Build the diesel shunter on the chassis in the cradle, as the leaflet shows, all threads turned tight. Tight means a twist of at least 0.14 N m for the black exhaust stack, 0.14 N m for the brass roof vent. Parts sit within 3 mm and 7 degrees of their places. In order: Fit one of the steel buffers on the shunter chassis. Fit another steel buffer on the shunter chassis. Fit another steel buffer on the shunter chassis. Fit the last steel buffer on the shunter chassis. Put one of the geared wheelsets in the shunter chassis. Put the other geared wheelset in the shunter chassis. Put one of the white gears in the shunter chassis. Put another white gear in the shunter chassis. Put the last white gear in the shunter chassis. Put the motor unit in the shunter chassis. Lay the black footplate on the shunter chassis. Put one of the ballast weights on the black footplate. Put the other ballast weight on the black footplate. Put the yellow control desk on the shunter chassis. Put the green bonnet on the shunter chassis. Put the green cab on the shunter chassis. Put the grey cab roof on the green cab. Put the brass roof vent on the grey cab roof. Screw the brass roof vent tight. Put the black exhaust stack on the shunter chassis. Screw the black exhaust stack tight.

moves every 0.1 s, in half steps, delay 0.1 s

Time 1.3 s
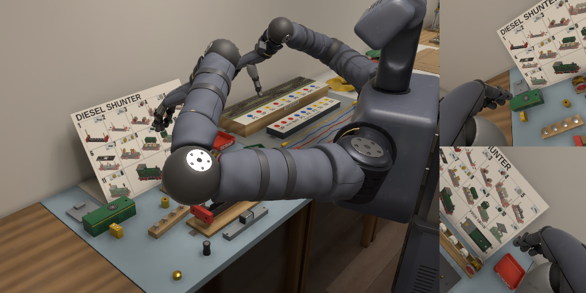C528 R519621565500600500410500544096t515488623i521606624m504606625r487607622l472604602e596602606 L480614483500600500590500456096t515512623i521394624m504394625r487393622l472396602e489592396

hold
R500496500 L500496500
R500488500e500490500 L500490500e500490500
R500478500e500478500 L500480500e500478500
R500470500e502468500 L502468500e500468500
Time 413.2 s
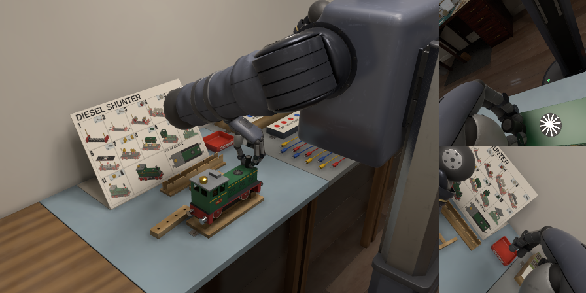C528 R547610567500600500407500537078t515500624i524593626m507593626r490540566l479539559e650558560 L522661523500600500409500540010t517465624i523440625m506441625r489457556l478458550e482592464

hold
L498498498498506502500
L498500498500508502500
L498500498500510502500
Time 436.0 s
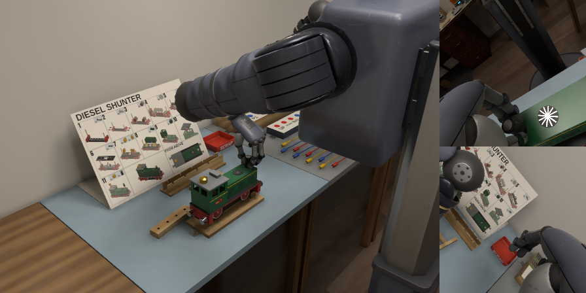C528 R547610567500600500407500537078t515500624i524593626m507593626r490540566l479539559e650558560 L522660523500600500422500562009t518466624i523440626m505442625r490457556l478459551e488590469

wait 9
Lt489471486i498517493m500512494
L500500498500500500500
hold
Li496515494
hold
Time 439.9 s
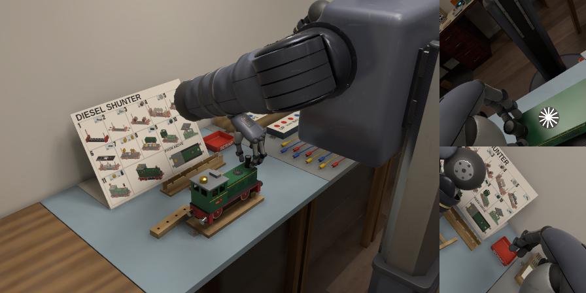C528 R547610567500600500407500537078t515500624i524593626m507593626r490540566l479539559e650558560 L522657523500600500422501563028t515475624i523431626m506431626r490460566l479461559e487588469

L498468498t500499500i500501500m500501500
L497474494500496502500t500495499i500503499m500503499
L495482489498492502500t500498500i500502500m500502500
L492488485496488502500t500497499i500502499m500502499
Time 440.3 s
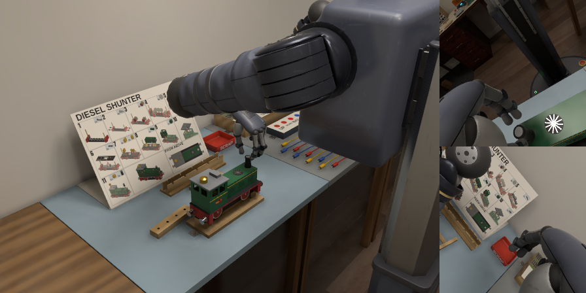C528 R547610567500600500407500537078t515500624i524593626m507593626r490540566l479539559e650558560 L521651522499600499420500560024t515472624i523433625m506433625r490460566l479461559e483587467

L488490483496484502500t500502500i500499500m501500500
L485490476496478502500t500501500i501500500
L481492472494474501500i500499501
L476492463490466501500m500499500e455500455
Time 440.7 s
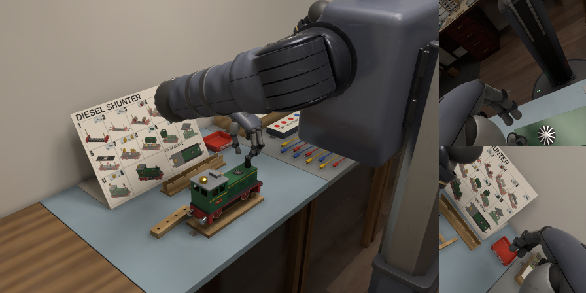C528 R547610567500600500407500537078t515500624i524593626m507593626r490540566l479539559e650558560 L518649517498600495412501547025t515473624i524433625m507434625r490460566l479461559e476587461

L471492454488458501500t500500501e446500442
L464492446486450500500e442504425
L460492441486444500500e442504411
L459490439484442498500
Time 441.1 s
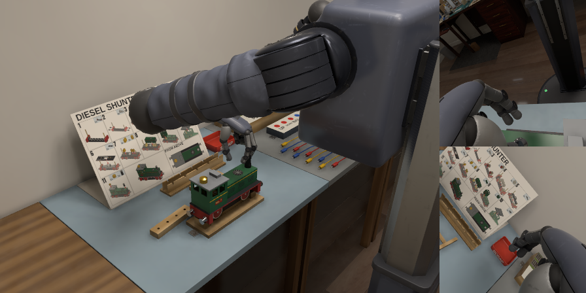C528 R547610567500600500407500537078t515500624i524593626m507593626r490540566l479539559e650558559 L510647505501599485401503511025t515473625i523433626m507433625r490460566l479461559e464587445

L459492439484440496500
L460494441485440492500
L460496441485440490500
L460498445485440490500e476492393
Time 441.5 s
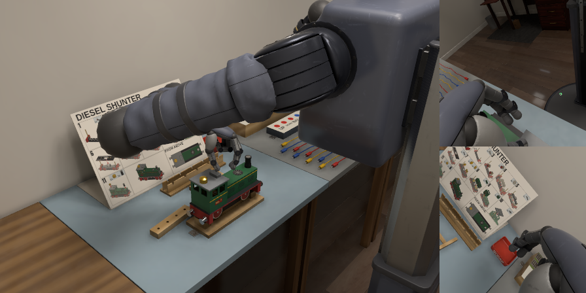C528 R547610567500600500407500537078t515500624i524593626m507593626r490540566l479539559e650558559 L502646491515596478407507465025t515473625i523433626m507433625r490460566l479461559e455588421

L462500447487440488500e484490393
L465504450489440487500e492492392
L465508452491440487500
L467512456492440485500
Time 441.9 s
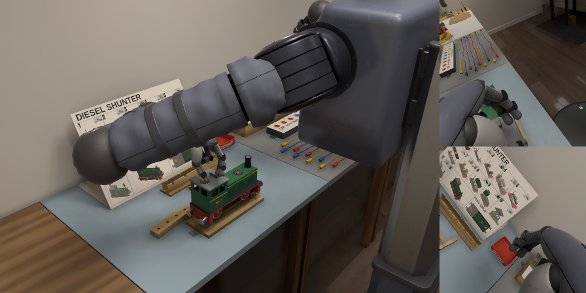C528 R546610567500600500407500537078t515500624i524593626m507593626r490540566l479539559e650558560 L495646480534592481433510426025t515473625i523433626m507433625r490460566l479461559e453586397

L470516460494442483500
L472522465496442483500
L476528467498440484500
L479534471500440484500
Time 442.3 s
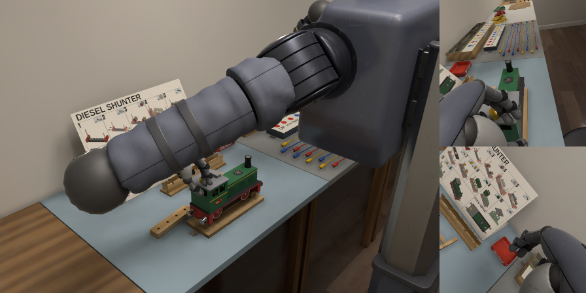C528 R546610567500600500407500537078t515500624i524593626m507593626r490540566l479539559e650558559 L489651473551586498475513404025t515473625i523433626m507433625r490460566l479461559e458585378

L482540478500440484500e524496444
L486546482502440484500
L490552485504442484500
L491554487506446485500
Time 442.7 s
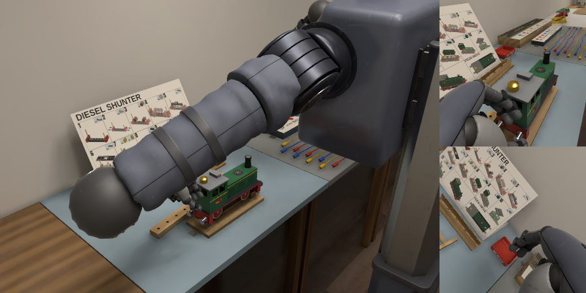C528 R547610567500600500407500537078t515500624i524593626m507593626r490540566l479539559e650558560 L486660469557579524521514403025t515473625i523433626m507433625r490460566l479461559e465586366

L495554489508448487500
L501562494507452489500
L504574498507458491500
L508572501505470494500
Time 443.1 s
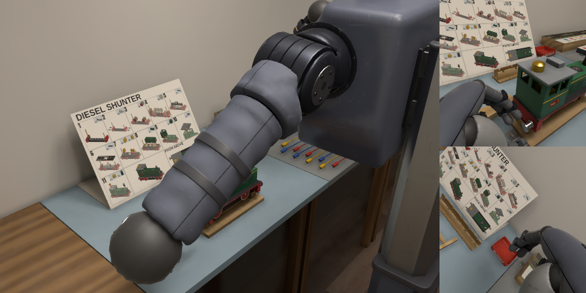C528 R547610567500600500407500537078t515500624i524593626m507593626r490540566l479539559e650558560 L485674469551571548555516418025t515473625i523433626m507433625r490460566l479461559e482602359

L509556505e564556505
L507532507e533532510
Le511512505
hold
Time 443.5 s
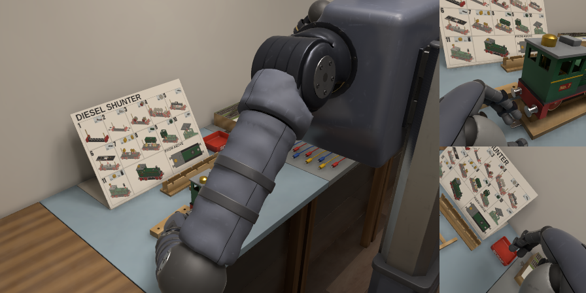C528 R547610567500600500407500537078t515500624i524593626m507593626r490540566l479539559e650558560 L487682470549571551560516422025t515473625i523433626m507433625r490460566l479461559e491610361

hold
L502498502
L507498507
L511498511
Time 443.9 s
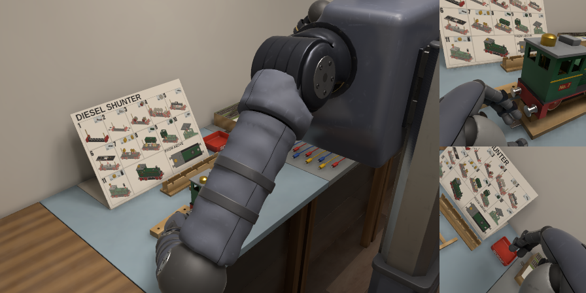C528 R547610567500600500407500537078t515500624i524593626m507593626r490540566l479539559e650558560 L487681470548571551560516422025t515473625i523433626m507433625r490460566l479461559e491610361

L511498513
L509498509
L506500505
Li501499500
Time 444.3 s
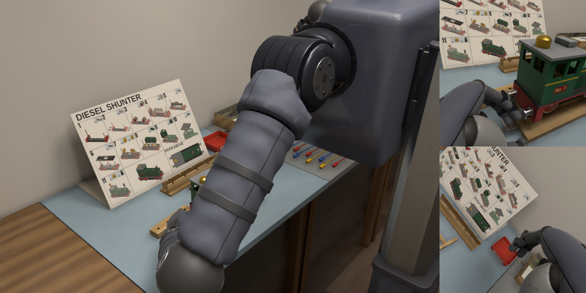C528 R546610567500600500407500537078t515500624i524593626m507593626r490540566l479539559e650558560 L488681472548571552560516422024t515473625i523435625m507433625r490460566l479461559e490610362

L496500502i501498500
L484500502i502498500
L475500509
L472500519i500500501
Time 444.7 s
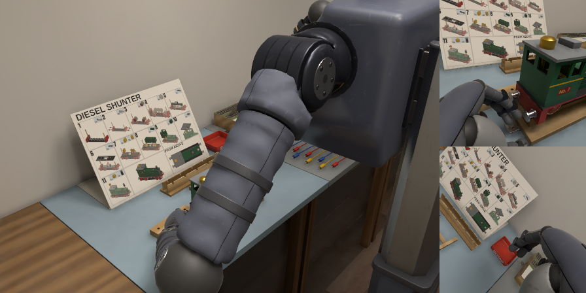C528 R547610567500600500407500537078t515500624i524593626m507593626r490540566l479539559e650558560 L485681473548571551560516422025t515473625i524433625m507433625r490460566l479461559e489611363

L471502525i499500500
L471500525
L479500522
L490498521
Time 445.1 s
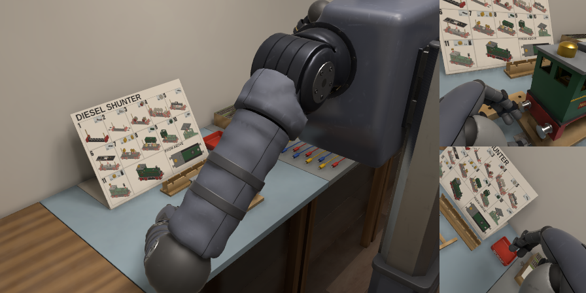C528 R546610567500600500407500537078t515500624i524593626m507593626r490540566l479539559e650558560 L479681478549571551560516422025t515473625i523433625m507433625r490460566l479461559e485611368

L500500516
L505500511
L505500507
hold
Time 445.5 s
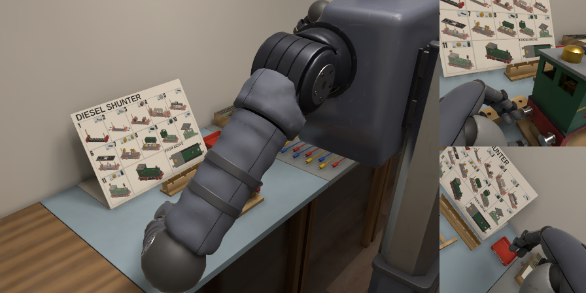C528 R546610567500600500407500537078t515500624i524593626m507593626r490540566l479539559e650558560 L479681481548571552560516422024t515473625i523435625m507433625r490460566l479461559e484612370

Li501498501
hold
hold
Li501496501
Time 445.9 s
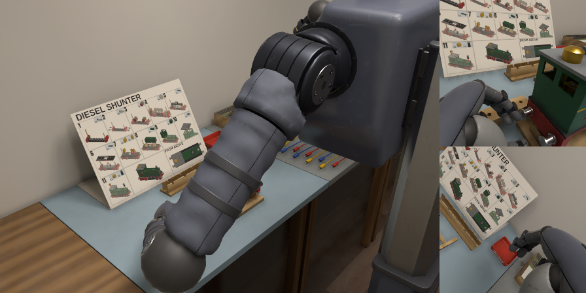C528 R546610567500600500407500537078t515500624i524593626m507593626r490540566l479539559e650558560 L479681481548571552560516422024t515473625i523435625m507433625r490460566l479461559e484612370

Li502496501e514510498
Le523514497
Li502495501e525516497
L508500503e528518499
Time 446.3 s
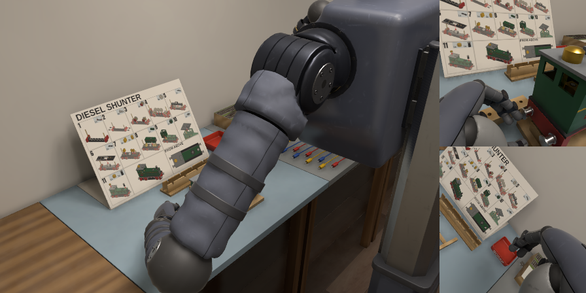C528 R546610567500600500407500537078t515500624i524593626m507593626r490540566l479539559e650558560 L479681481548571552560516422024t515473625i524435625m507433625r490460566l479461559e487614370

L508500503e524514501
hold
Li501495502
hold
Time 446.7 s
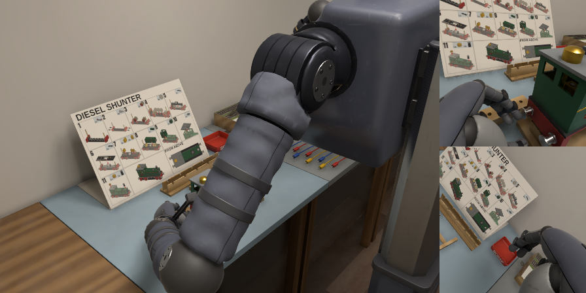C528 R546610567500600500407500537078t515500624i524593626m507593626r490540566l479539559e650558560 L479681480548571552560516422024t515473625i524434625m507433625r490460566l479461559e490616369

hold
Li501494501
hold
L502492500
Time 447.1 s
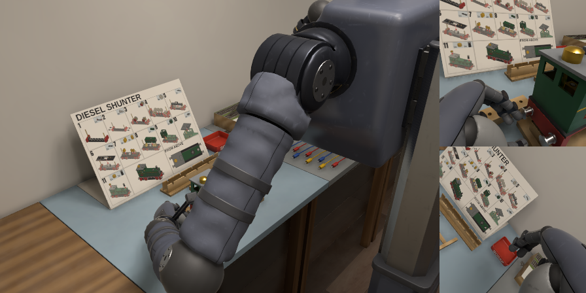C528 R546610567500600500407500537078t515500624i524593626m507593626r490540566l479539559e650558560 L479681480548571552560516422024t515473625i524434625m507433625r490460566l479461559e490616369

L495478491i501493501
L485462474498502502500
L475452453496500504500i500500499
L473448435493500505500t500509500i499496499m500492500
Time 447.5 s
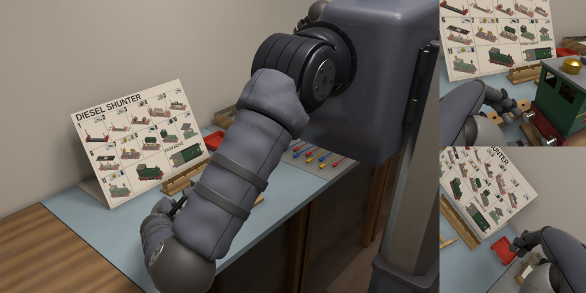C528 R547610567500600500407500537078t515500624i524593626m507593626r490540566l479539559e650558559 L476674475547572550560515421028t515473625i524428626m507433625r490460566l479461559e486608363

L477452419491502509500t500517499i499488499m500483500
L480456411488502513500t500516500
L484458410486502513500i500492500
L487462420487502511500t500504500
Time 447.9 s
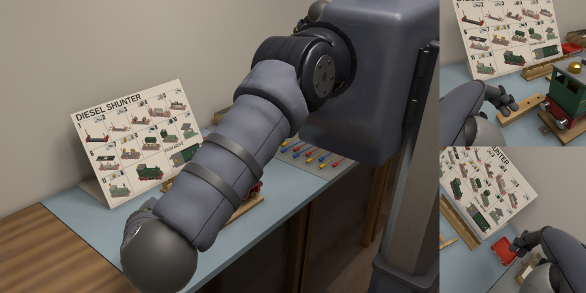C528 R547610567500600500407500537078t515500624i524593626m507593626r490540566l479539559e650558560 L471664455541580543558513420058t515489625i524417625m507416625r490460566l479461559e481588349

L488470432489502509500
L489474438491500507500e499432472
L490476443491500507500
L492478451491502507500
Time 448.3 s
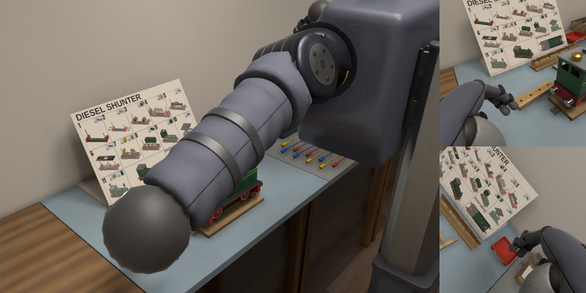C528 R546610567500600500407500537078t515500624i524593626m507593626r490540566l479539559e650558560 L469658441536586536557511419059t515490624i524416626m507416625r490460566l479461559e481572342

L493480455493502507500
L495482457493502505500e529472473
L495480457495502506500e556502466
L493480457495502507500e581524459
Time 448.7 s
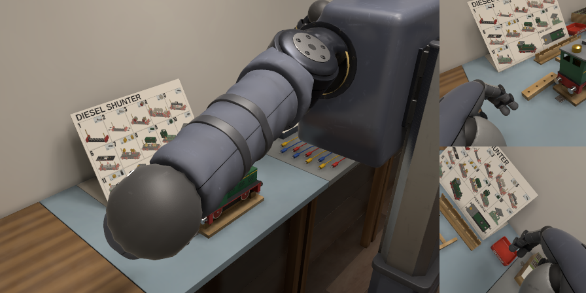C528 R546610567500600500407500537078t515500624i524593626m507593626r490540566l479539559e650558559 L467653431532589532555510417060t515490624i524416626m507416625r490460566l479461559e488567336

L491482453493500507500e587530464
L491482455491500507500e580528473
L490478449491502507500e583530479
L486470432489502509500e597534483
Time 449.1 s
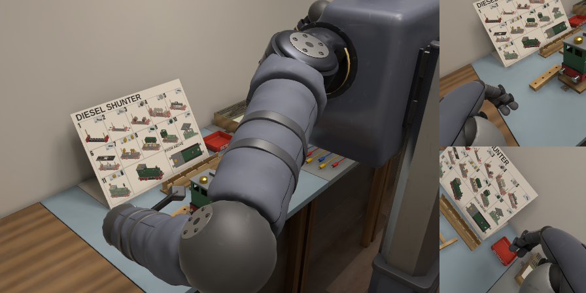C528 R547610567500600500407500537078t515500624i524593626m507593626r490540566l479539559e650558560 L465649420527593526554508416060t515490624i524416626m507416625r490460566l479461559e507573330

L486464414488502513500e604530488
L486462408486502515500e597530497
L486462410486504515500e584538508
L484462412486504515500e571544516
